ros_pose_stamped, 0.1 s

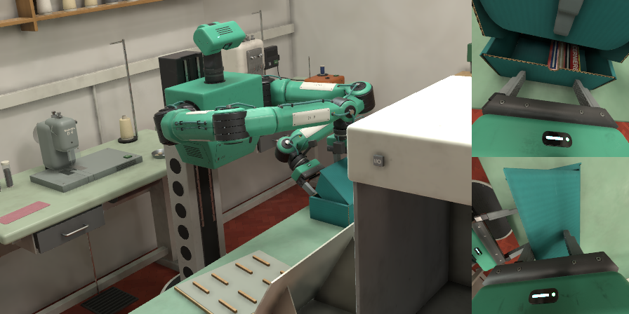R 627 -19 930, 4 1 -100, 100 -2 4, 55. L 547 -19 846, 81 -2 -58, -2 -100 1, 100. Base. Camera 1647 -1607 1650, -65 69 -32, 74 66 -8
right_pose: {position: {x: 0.6267, y: -0.0193, z: 0.9298}, orientation: {x: 0.712, y: 0.701, z: 0.020, w: 0.011}}
right_gripper: {position: 0.0545}
left_pose: {position: {x: 0.5469, y: -0.0187, z: 0.8460}, orientation: {x: 0.889, y: -0.009, z: 0.457, w: 0.009}}
left_gripper: {position: 0.1004}
base: {forward: 0.0000, left: 0.0000, turn_left: 0.000}

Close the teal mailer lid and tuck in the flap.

right_pose: {position: {x: 0.6221, y: -0.0189, z: 0.9225}, orientation: {x: 0.710, y: 0.704, z: 0.000, w: -0.004}}
right_gripper: {position: 0.0479}
left_pose: {position: {x: 0.5485, y: -0.0185, z: 0.8460}, orientation: {x: 0.889, y: -0.009, z: 0.458, w: 0.008}}
base: {forward: 0.0000, left: 0.0001, turn_left: 0.000}
